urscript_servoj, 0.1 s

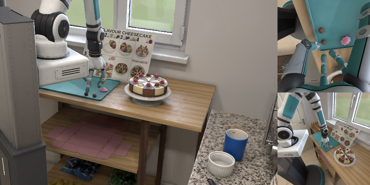R joints -30 32 135 1 13 60, 362 179 77, 0 0 -100, 87 -50 0, 32, tips 0 -24 147, 112 -37 129, 14 20 146, -14 19 147, -112 -37 129. Torso joints 849. Base. Camera -438 -1146 727, 58 71 -41, 79 -61 6
servoj([-0.5313, 0.5527, 2.3589, 0.0099, 0.2267, 1.0439])
rq_move(204)
set_thumb([0.000, -0.024, 0.147])
set_index([0.112, -0.037, 0.129])
set_middle([0.014, 0.020, 0.146])
set_ring([-0.014, 0.019, 0.147])
set_little([-0.112, -0.037, 0.129])
set_torso([0.849])
set_base([0.000, 0.000, 0.0000])

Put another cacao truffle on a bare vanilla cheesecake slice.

servoj([-0.5348, 0.6088, 2.3454, 0.0120, 0.1845, 1.0440])
set_base([0.000, 0.000, 0.0001])
